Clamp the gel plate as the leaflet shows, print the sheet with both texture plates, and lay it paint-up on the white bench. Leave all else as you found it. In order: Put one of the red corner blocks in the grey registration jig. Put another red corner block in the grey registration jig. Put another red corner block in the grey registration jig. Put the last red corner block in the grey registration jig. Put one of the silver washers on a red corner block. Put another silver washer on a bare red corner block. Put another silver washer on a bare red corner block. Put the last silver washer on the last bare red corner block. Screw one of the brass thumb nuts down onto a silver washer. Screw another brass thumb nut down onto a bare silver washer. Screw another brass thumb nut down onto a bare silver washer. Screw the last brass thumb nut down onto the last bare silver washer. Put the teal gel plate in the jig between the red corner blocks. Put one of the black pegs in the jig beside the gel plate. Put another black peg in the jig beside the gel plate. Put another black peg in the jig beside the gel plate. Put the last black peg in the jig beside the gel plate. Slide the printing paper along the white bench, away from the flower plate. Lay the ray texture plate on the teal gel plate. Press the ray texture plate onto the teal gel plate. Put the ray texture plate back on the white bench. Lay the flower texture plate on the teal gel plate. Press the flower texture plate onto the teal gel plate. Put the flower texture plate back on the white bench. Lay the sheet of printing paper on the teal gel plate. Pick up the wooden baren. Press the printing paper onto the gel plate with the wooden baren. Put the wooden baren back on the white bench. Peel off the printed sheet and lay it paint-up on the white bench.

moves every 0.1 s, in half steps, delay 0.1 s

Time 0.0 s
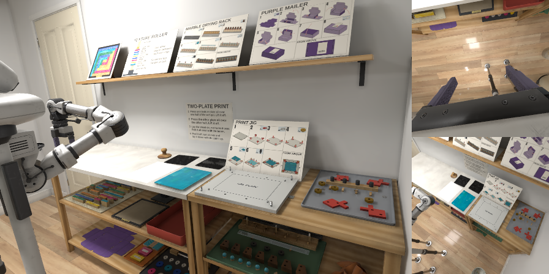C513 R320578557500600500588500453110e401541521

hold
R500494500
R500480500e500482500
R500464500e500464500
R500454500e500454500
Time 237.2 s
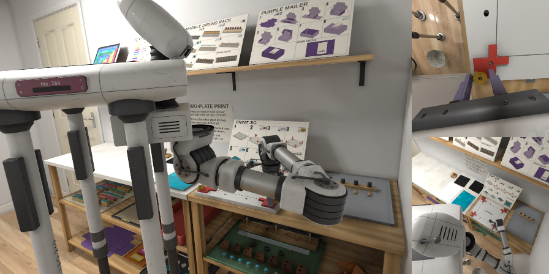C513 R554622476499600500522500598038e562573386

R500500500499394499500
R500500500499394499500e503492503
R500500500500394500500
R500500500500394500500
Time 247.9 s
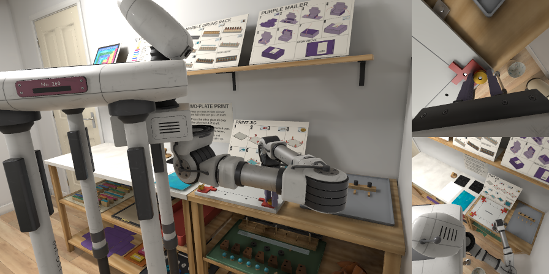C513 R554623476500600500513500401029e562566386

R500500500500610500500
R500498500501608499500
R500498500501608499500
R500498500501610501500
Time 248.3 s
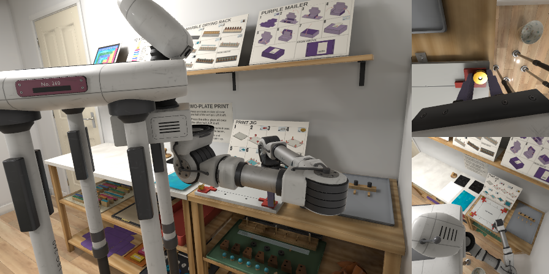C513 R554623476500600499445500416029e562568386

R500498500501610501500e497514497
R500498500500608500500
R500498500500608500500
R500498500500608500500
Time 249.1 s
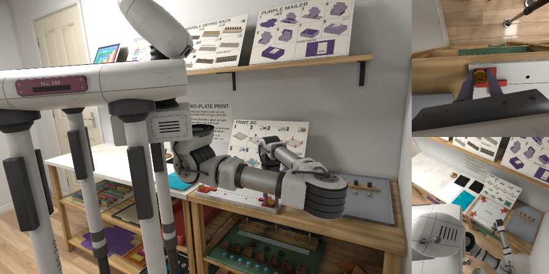C513 R554623476500600500425500566029e562571386

R500498500500608500500
R500498500500610500500e499514499
R500498500501610499500
R500498500501610499500
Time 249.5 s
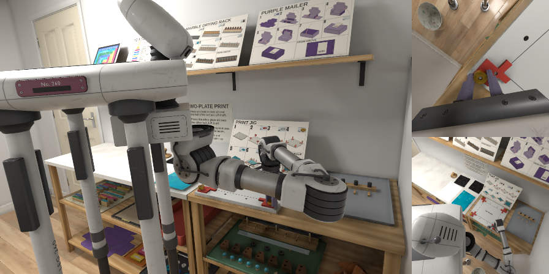C513 R554623476500600500494500600029e562573386

R500498500501610501500
R500500500501608501500
R500500500501602501500
R500500500500566500500
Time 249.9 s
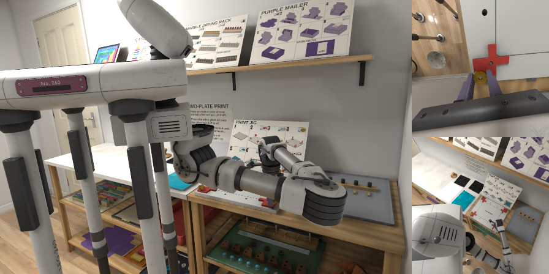C513 R554623476500600500566500575029e561575386

R500500500500526500500
R500500500500506500500
hold
R500500500500506500500
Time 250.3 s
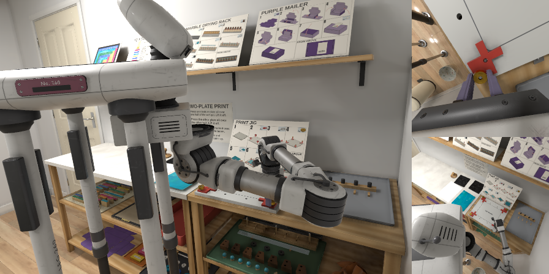C513 R554623476500600500574500567029e561575386

R500500500500532500500
R500500500500556500500
R500500500500544500500
hold
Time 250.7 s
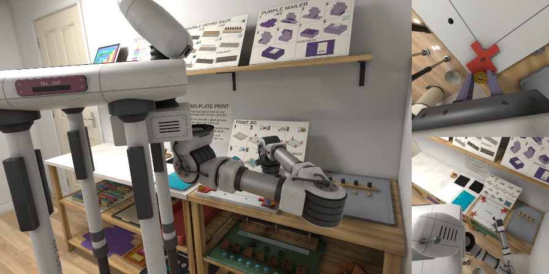C513 R554623476500600500588500547029e561575386

hold
hold
R500500500500500500510
Re500506503
hold
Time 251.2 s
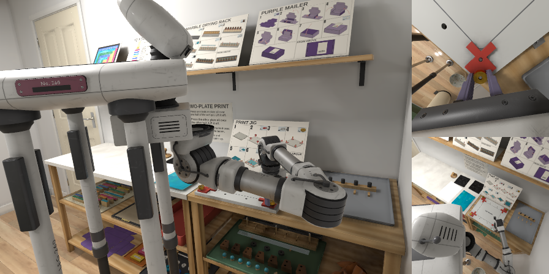C513 R554623476500600500590500544028e561576386

hold
hold
hold
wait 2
R500500500500458500500
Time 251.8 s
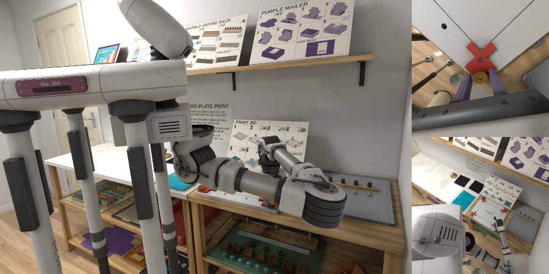C513 R554623476500600500588500547038e561576386

R500500500500414500500
R500500500500394500500e500490497
R500500500500394500500
R500500500500394500500e500494500
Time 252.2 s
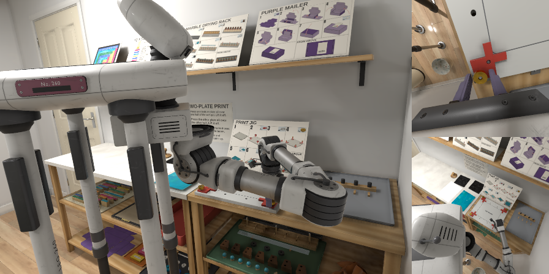C513 R554623476500600500540500591038e561574386

R500500500500394500500
R500500500500394500500
R500500500499394499500e503494503
R500498500499394499500
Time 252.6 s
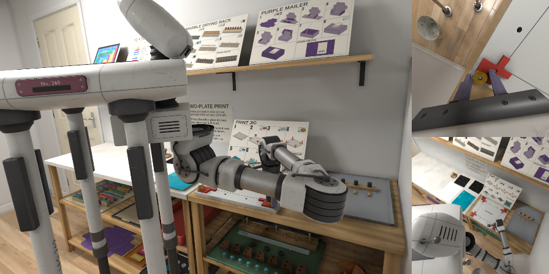C513 R554623476500600499455500589038e562572386

R500498500500394500500
R500500500500394500500
R500502500500394500500e500496500
R500500500500394500500
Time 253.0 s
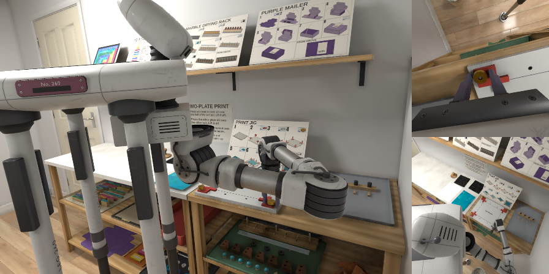C513 R554623476500600499409500541038e562570386

R500500500500394500500
R500500500500394500500e500494500
R500500500500400500480
R500500500500436500500
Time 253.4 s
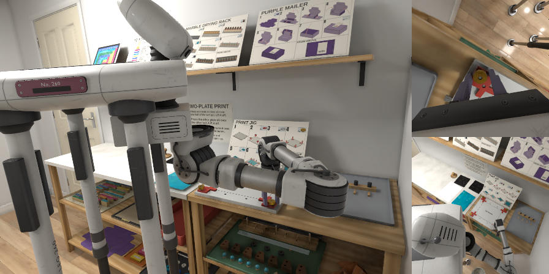C513 R554623476500600500406500466038e562569386

hold
R500500500
hold
hold
R500500500500530500500
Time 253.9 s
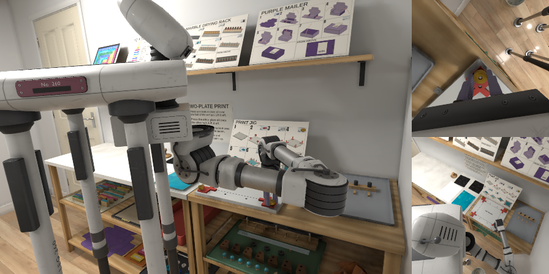C513 R554623476500600500410500456028e562568386

R500500500500556500500
R500500500500544500500
hold
hold
